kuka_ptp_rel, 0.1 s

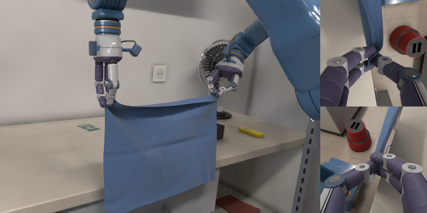R joints 142 -12 91 59 -79 -43, 512 15 227, -28 72 -64, 93 36 0, 0, tips 0 -1 142, 12 3 145, -12 9 147. L joints 156 28 90 -28 -72 -10, 510 387 225, -13 0 -99, -98 17 12, 0, tips 0 3 145, 12 -4 147, -12 -4 147. Torso joints 766. Camera -111 730 372, 76 -61 -21, -61 -79 8

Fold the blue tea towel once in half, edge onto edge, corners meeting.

R: PTP_REL {A1 -3.05, A2 0.01, A3 -4.80, A4 -1.79, A5 1.24, A6 2.78}
R: SET_thumb({thumb_x 0.0, thumb_y 2.4, thumb_z -0.9})
R: SET_index({index_x 0.0, index_y -1.9, index_z -0.7})
R: SET_middle({middle_x 0.0, middle_y -1.7, middle_z -0.1})
L: PTP_REL {A1 -2.69, A2 -0.70, A3 -2.08, A4 1.33, A5 3.12, A6 -1.09}
